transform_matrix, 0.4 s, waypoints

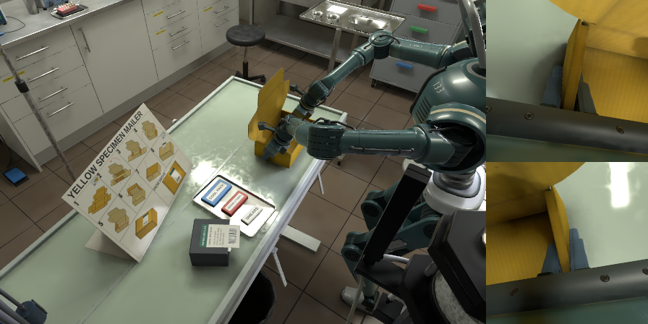R 576 -21 30, 45 1 -89, 3 -100 0, 9. L 568 203 18, 43 1 -91, 1 -100 0, 14. Base. Camera 158 1011 909, 38 -59 -72, -84 -54 0
right matrix: 0.893 0.027 0.449 0.576 0.023 -1.000 0.014 -0.021 0.449 -0.003 -0.894 0.030; gripper: 0.009
left matrix: 0.905 0.014 0.425 0.568 0.011 -1.000 0.008 0.203 0.425 -0.003 -0.905 0.018; gripper: 0.014
base: 0.000 0.000 0.000

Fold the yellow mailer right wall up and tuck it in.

right matrix: 0.898 0.017 0.440 0.577 0.015 -1.000 0.007 -0.022 0.441 0.001 -0.898 -0.001; gripper: 0.006
left matrix: 0.900 0.018 0.436 0.568 0.012 -1.000 0.017 0.203 0.436 -0.010 -0.900 0.005
